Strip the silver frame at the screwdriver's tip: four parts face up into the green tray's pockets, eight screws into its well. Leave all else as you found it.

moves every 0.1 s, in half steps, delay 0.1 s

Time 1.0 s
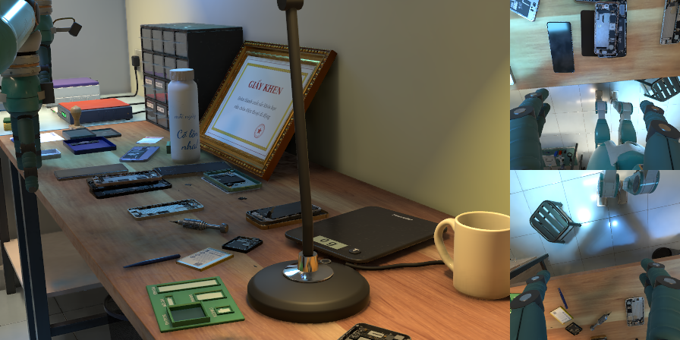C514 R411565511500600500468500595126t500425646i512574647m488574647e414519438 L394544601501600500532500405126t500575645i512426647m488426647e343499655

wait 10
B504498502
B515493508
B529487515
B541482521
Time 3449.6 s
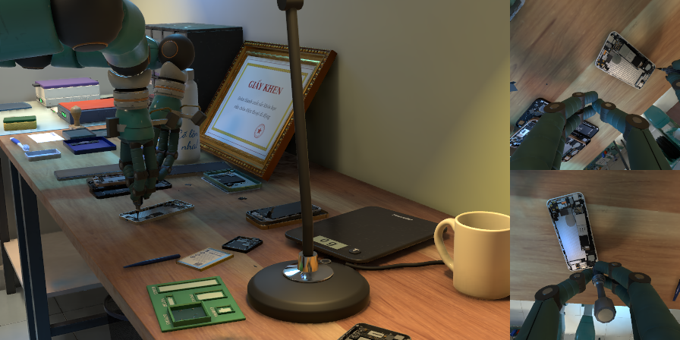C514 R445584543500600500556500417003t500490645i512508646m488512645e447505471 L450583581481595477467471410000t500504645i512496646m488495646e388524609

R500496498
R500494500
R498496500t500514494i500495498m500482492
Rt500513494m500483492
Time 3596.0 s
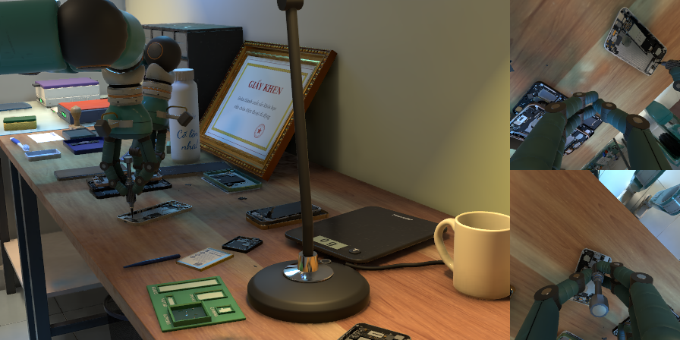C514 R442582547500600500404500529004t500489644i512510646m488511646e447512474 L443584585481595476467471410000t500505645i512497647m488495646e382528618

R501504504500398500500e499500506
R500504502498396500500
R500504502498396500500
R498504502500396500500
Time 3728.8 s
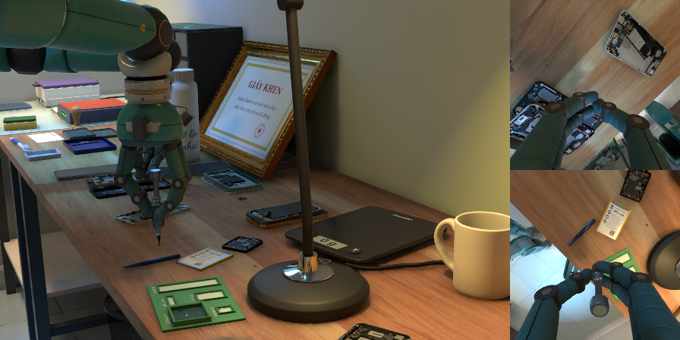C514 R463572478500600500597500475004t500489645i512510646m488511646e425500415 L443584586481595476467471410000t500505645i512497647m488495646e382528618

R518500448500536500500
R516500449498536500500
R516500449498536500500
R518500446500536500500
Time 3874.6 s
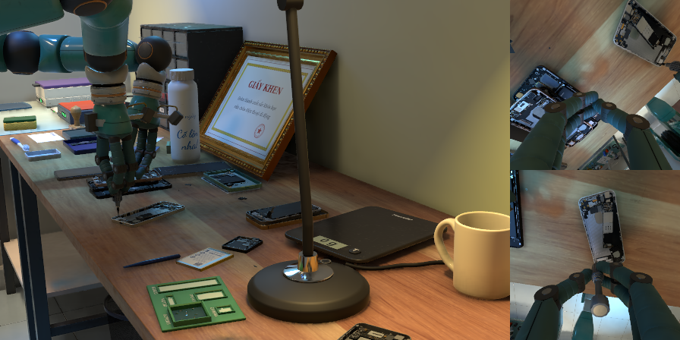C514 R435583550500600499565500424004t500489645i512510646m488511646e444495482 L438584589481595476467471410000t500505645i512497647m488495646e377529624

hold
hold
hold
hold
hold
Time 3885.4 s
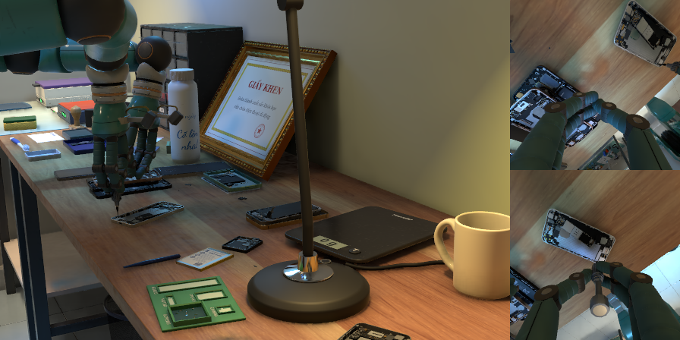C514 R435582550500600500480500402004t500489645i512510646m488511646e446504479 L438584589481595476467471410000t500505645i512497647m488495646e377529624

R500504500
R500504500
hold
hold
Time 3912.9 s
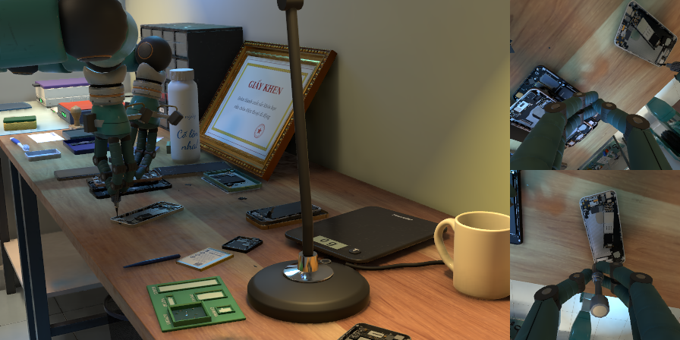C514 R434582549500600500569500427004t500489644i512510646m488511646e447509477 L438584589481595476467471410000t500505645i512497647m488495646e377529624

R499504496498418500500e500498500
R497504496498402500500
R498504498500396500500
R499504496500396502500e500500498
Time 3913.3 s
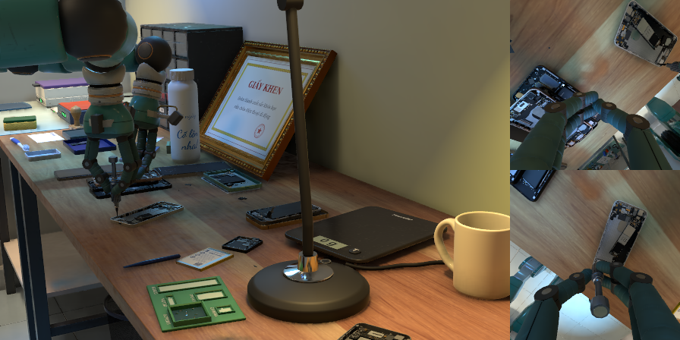C514 R434582549500600500599500490004t500489644i512510646m488511646e447510477 L438584589481595476467471410000t500505645i512497647m488495646e377529624

R501504496498396502500
R501504496498394500500
R501504496500394500500
R501504496500402500500
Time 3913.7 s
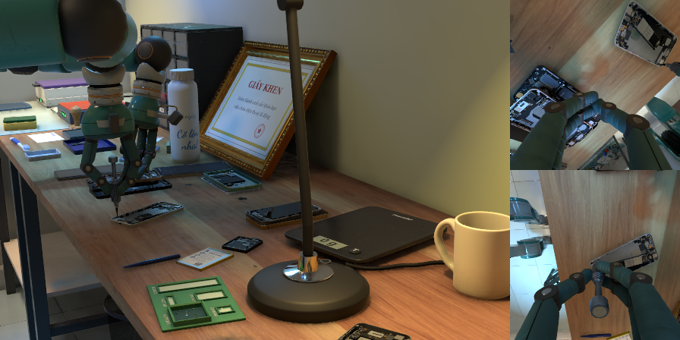C514 R434582548500600500579500562004t500489644i512510646m488511646e447510476 L438584589481595476467471410000t500505645i512497647m488495646e377529624

R502504498500438500500e500498500
hold
hold
hold
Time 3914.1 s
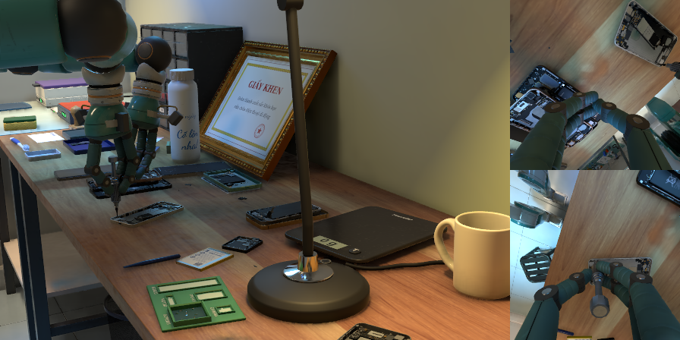C514 R434582548500600500559500581004t500489644i512510646m488511646e447509476 L438584589481595476467471410000t500505645i512497647m488495646e377529624

hold
R502504498498470500500
R502504498498438500500
R502504498498414502500
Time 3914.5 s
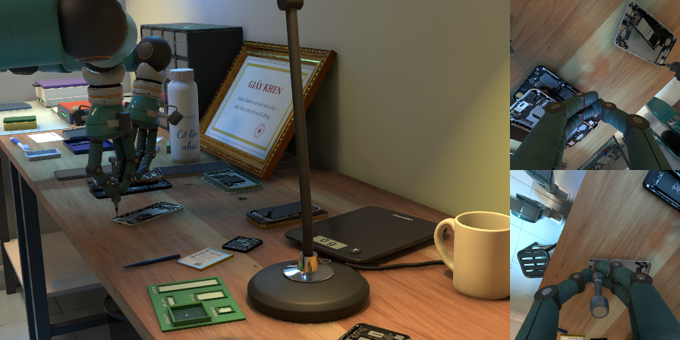C514 R434582548500600500541500591004t500489644i512510646m488511646e447510476 L438584589481595476467471410000t500505645i512497647m488495646e377529624

R502504498500402502500e500500498
R504504499500398500500
R504504499500396500500
R502504500498394500500
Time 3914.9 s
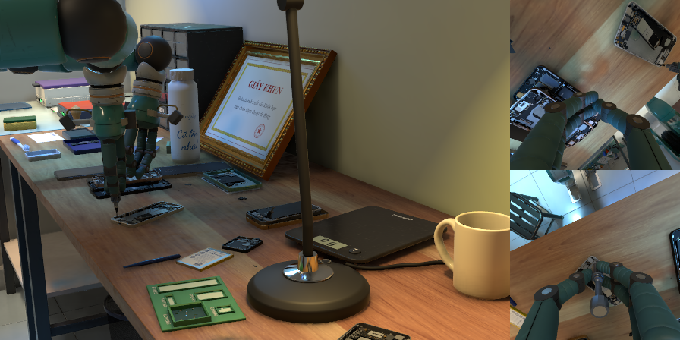C514 R435582548500600500469500595004t500489644i512510646m488511646e447510476 L438584589481595476467471410000t500505645i512497647m488495646e377529624

R502504500498396500500e500500502
R502504500500396500500
R504504499500402500500
R502504500500438500500
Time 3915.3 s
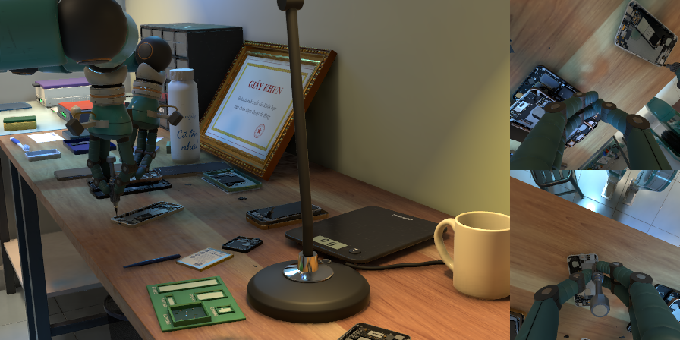C514 R435582548500600500413500549004t500489644i512510646m488511646e447510476 L438584589481595476467471410000t500505645i512497647m488495646e377529624

R500504500498476500500
hold
hold
R502504500500472500500
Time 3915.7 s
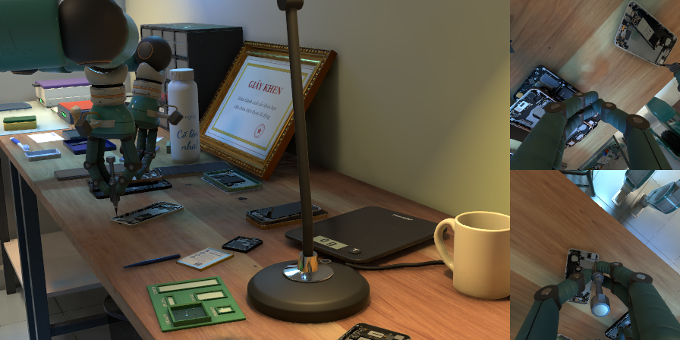C514 R435582548500600500408500539004t500489644i512510646m488511646e447511476 L438584589481595476467471410000t500505645i512497647m488495646e377529624

R502504500500440500500e500496500
R502504500500416500500
R502504502498404500500
R500504502498398500500
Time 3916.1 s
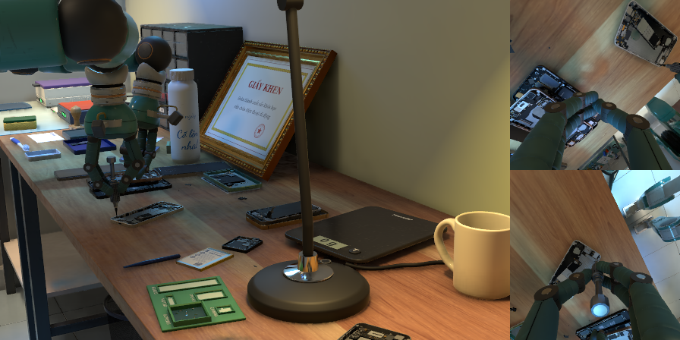C514 R435582549500600500400500493004t500489644i512510646m488511646e447510476 L438584589481595476467471410000t500505645i512497647m488495646e377529624

R500504502500398500500e500500500
R500504500500398500500
R498504500500396500500
R498504500500396500500e500500500
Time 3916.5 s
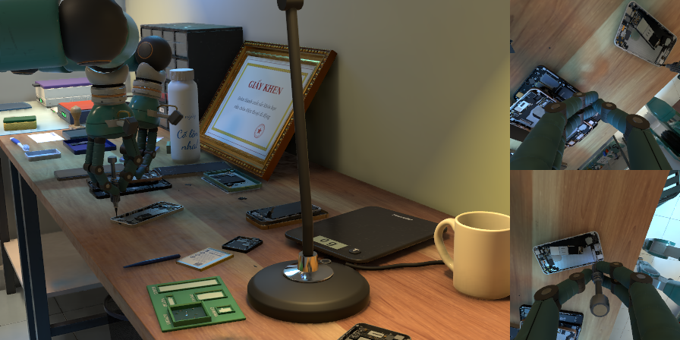C514 R435582549500600500439500421004t500489644i512510646m488511646e447511477 L438584589481595476467471410000t500505645i512497647m488495646e377529624

R498504500498404500500
R500504500498438500500
R500504500500476500500
hold
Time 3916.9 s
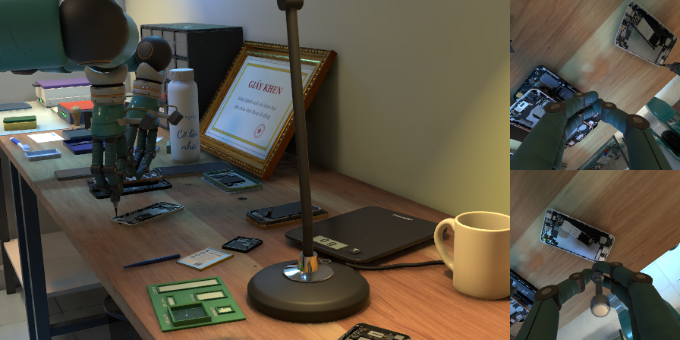C514 R435582549500600500481500402004t500489644i512510646m488511646e447511477 L438584589481595476467471410000t500505645i512497647m488495646e377529624

hold
hold
hold
R500500498
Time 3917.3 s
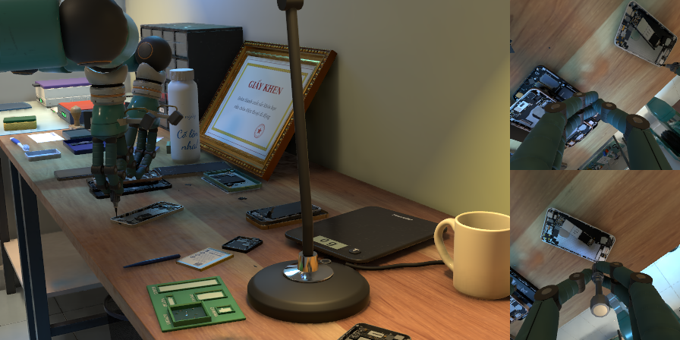C514 R435582549500600500481500402004t500489644i512510646m488511646e447511477 L438584589481595476467471410000t500505645i512497647m488495646e377529624

R500496498
R502496500
hold
R500500500
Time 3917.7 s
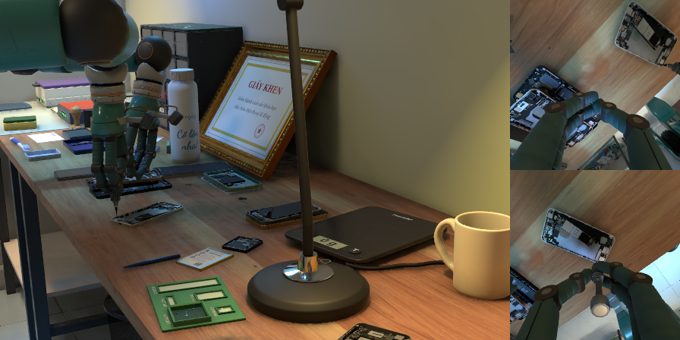C514 R435582549500600500480500402004t500489644i512510646m488511646e447510477 L438584589481595476467471410000t500505645i512497647m488495646e377529624

R500502500
R500504500
R500504500
R500504500
R500506500
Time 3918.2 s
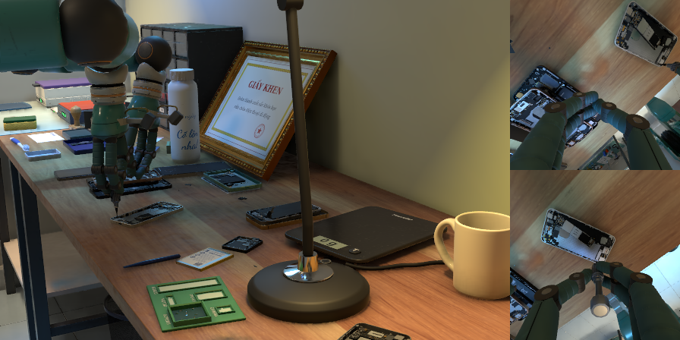C514 R435582549500600500480500402004t500489644i512510646m488511646e447511477 L438584589481595476467471410000t500505645i512497647m488495646e377529624

hold
hold
hold
hold
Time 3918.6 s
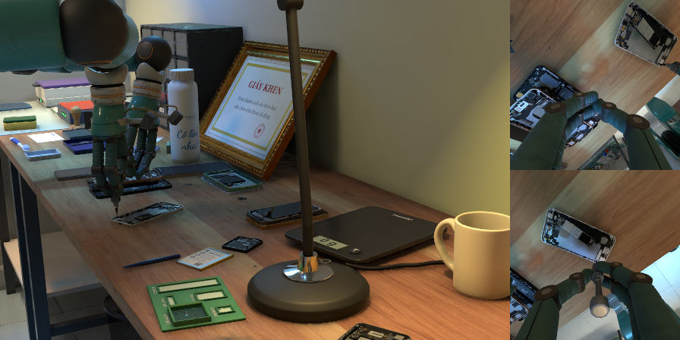C514 R435582549500600500480500402004t500489644i512510646m488511646e447511477 L438584589481595476467471410000t500505645i512497647m488495646e377529624

hold
hold
R500500498
R500496498
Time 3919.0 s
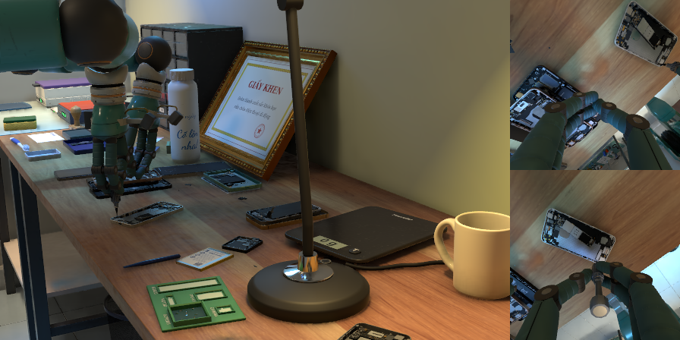C514 R435582549500600500480500402004t500489644i512510646m488511646e447511477 L438584589481595476467471410000t500505645i512497647m488495646e377529624

R500494500
R500496500
R500500500
R500504500
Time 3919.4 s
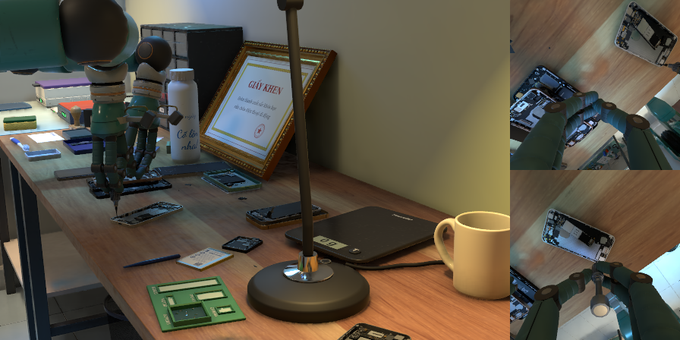C514 R435582549500600500480500402004t500489644i512510646m488511646e447511477 L438584589481595476467471410000t500505645i512497647m488495646e377529624

R500504500
R500504500
R500504500
R500504500
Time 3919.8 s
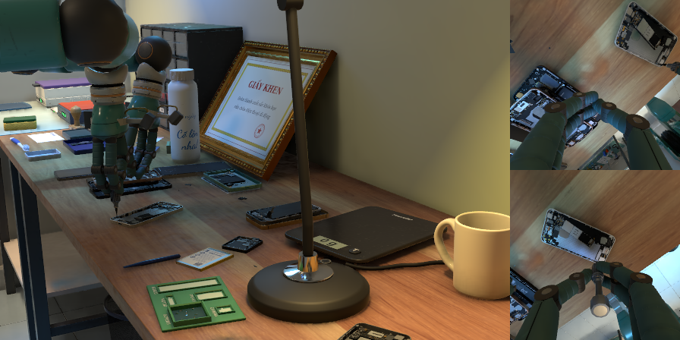C514 R435582549500600500480500402004t500489644i512510646m488511646e447511477 L438584589481595476467471410000t500505645i512497647m488495646e377529624

hold
hold
hold
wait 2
R500500500
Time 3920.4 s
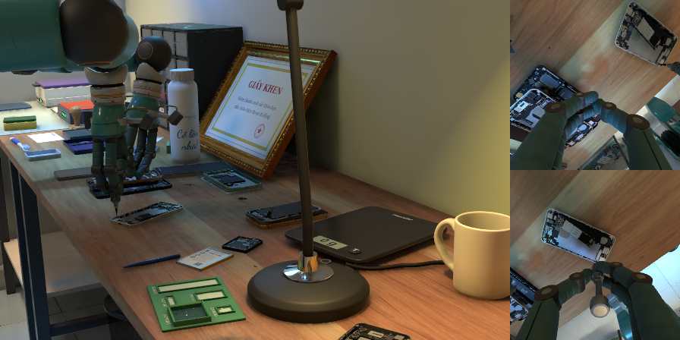C514 R435582549500600500480500402004t500489644i512510646m488511646e447511477 L438584589481595476467471410000t500505645i512497647m488495646e377529624

R500496498
hold
hold
hold
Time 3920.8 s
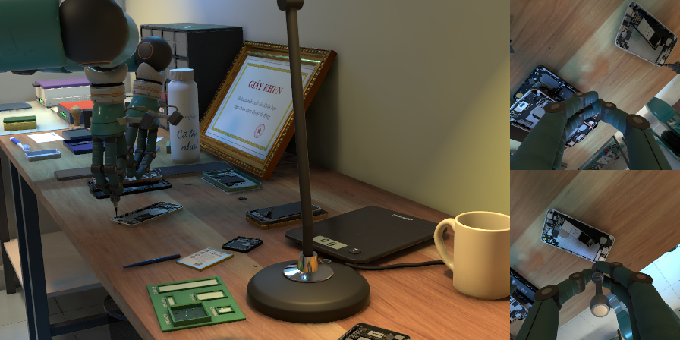C514 R435582549500600500480500402004t500489644i512510646m488511646e447511477 L438584589481595476467471410000t500505645i512497647m488495646e377529624

R500502500
R502504500
R500504500
R500504500
hold
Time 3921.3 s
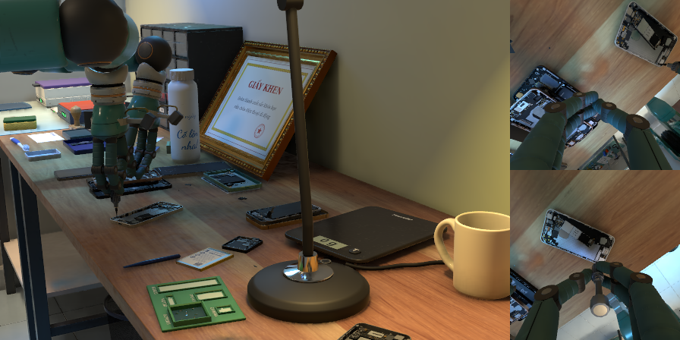C514 R435582549500600500480500402004t500489644i512510646m488511646e447511477 L438584589481595476467471410000t500505645i512497647m488495646e377529624

hold
R500506498
hold
hold
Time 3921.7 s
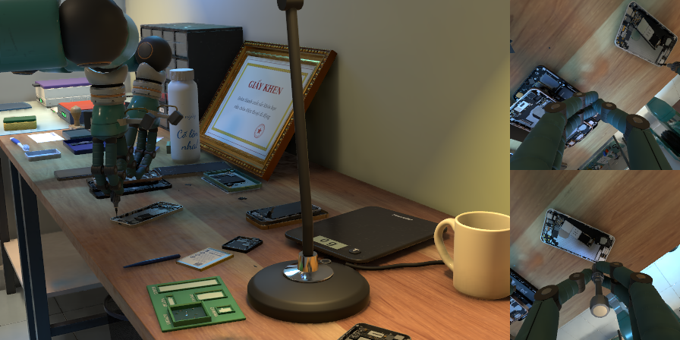C514 R435582549500600500480500402004t500489644i512510646m488511646e447511476 L438584589481595476467471410000t500505645i512497647m488495646e377529624

hold
hold
hold
hold
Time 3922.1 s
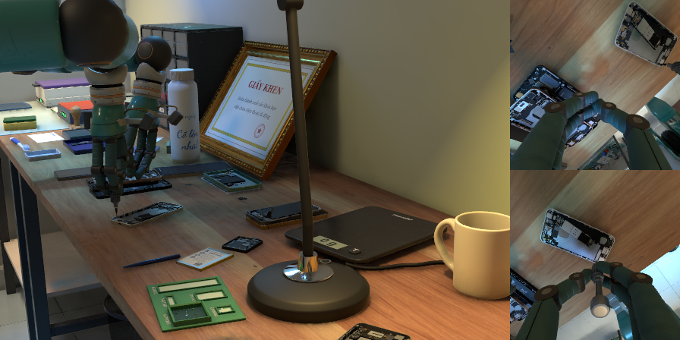C514 R435582549500600500480500402004t500489644i512510646m488511646e447511476 L438584589481595476467471410000t500505645i512497647m488495646e377529624

hold
hold
hold
R500504500
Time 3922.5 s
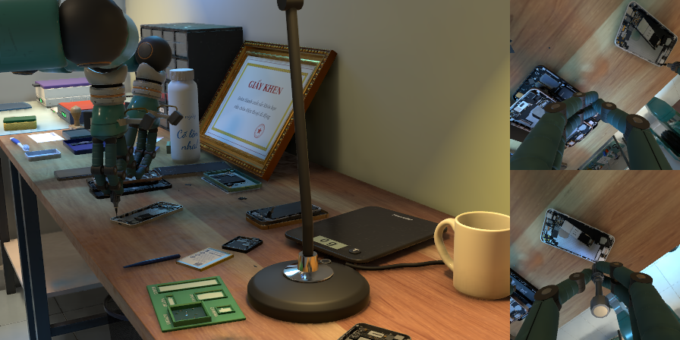C514 R435582549500600500480500402004t500489644i512510646m488511646e447511476 L438584589481595476467471410000t500505645i512497647m488495646e377529624

R500502500
hold
R500500500
R500496500
